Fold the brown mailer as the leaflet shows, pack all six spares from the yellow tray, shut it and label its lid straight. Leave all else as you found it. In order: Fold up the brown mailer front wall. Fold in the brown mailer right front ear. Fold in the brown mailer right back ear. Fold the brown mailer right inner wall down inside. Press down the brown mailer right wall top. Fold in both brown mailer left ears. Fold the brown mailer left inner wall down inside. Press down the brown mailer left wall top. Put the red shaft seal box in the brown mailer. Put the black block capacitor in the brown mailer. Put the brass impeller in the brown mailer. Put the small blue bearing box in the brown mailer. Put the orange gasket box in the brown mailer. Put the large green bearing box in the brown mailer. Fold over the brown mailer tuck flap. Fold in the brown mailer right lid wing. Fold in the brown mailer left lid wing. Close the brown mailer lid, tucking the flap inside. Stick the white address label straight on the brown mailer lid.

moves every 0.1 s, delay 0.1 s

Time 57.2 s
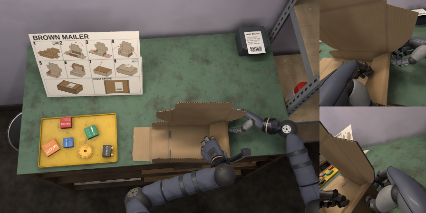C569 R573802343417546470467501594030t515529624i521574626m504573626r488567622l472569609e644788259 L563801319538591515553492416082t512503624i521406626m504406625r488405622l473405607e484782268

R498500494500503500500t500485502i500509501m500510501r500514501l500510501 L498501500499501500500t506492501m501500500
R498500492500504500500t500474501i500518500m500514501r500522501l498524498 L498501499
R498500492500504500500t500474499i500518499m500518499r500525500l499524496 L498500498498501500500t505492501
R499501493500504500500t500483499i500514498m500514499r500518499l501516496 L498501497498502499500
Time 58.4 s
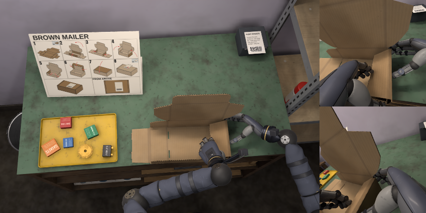C569 R572802339414546479477501597088t515496625i521599625m504598625r487598622l472598606e646791251 L561802317539591511551488415078t516499625i521406626m504406625r488405622l473405607e482782268

Ri500496501 Lt499499500
R499500499i500496501 L499500500499501499500
R498500499i500496501 L498500501498503498500i500500501
R497500498i500496501 L498501502498504497500
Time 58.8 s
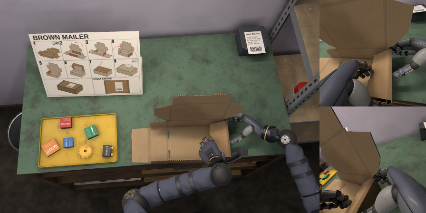C569 R572802339414546479477501597087t515496625i521598625m504598625r487598622l472597606e646791251 L561802317540591509550487414079t515500625i521407625m504406625r488405622l473405607e481782267

R497500497499500501500 L498502502498504497500e491497500
R497500497 L499503502494505497500t500498500
Ri501495501 L501504502488507498500
R499500499500500500500 L504506503485511499500
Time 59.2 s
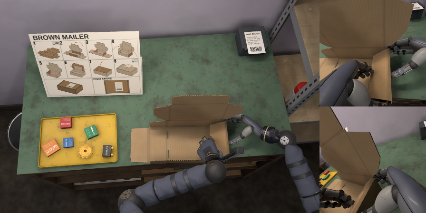C569 R571802339413545479477501597087t515496625i521599625m504598625r487598622l472597606e646791251 L560803318544590500543479412080t514501624i521406625m504406625r488405622l473405607e478780268

R499501499500501500500i501494501 L506506503484514500500
L507505503485516501500t501497500
R499500499 L508505502487519501500
R499500499499500500500i500496500 L508504502490519501500t502496501i500502500
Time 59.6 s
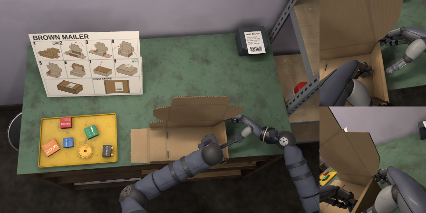C569 R571802339413545480478501598086t515496625i521597626m504598625r487598622l472597606e646791250 L563805317540587471524459412080t514501624i521405625m504406625r488405622l473405607e481777273

R499499499498501500500 L507502502494517501500
R499499499498502500500 L508502501496517501500t500495501
R498499499497502500500 L509503500496517501500
Rt503502500i500499500 L509503500497514501500i503501500
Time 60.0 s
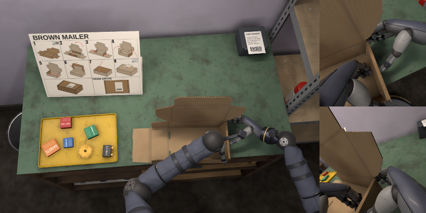C569 R571802339413545481480504598087t512494624i521595625m504598625r487598622l472597606e646791250 L565806318528584454503452412081t517502624i517406625m504406625r488405622l473405607e485773277

R497500499499501500500t506504501 Lt498494501i506501501
Rt507505501i500500501 Li507501501
Rt508505501 L503502498498502498500t497493500i508501501
Rt509506502i500499501 Lt497492500i508501501
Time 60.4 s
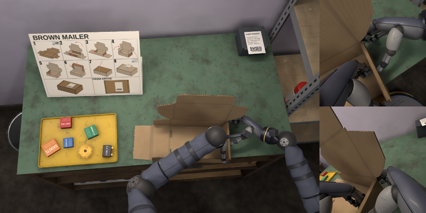C569 R572802338413545480481505598089t510493623i521597625m504598625r487598622l472597606e647791250 L565806318523584451497451413081t517503624i517406625m503407625r488405622l473405607e486772278

Rt510506502 Li508502501
Rt511506502 Lt497492501i507502501
Rt512507502 Lt497492501i507502501
Rt512507502 Lt496492501i508502501
